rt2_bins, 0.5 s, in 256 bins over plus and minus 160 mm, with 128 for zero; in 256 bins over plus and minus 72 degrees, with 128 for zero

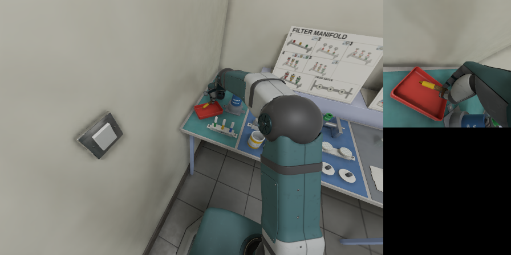R 623 369 83, 5 -6 -100, 79 61 0, 0, tips 15 36 124, 16 57 125, 6 45 63. Base. Camera 8 205 616, 57 27 -78, 43 -90 0

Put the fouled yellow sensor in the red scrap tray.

0 132 123 97 128 128 126 254 126 116 134 125 140 135 128 128 128 128 128 128
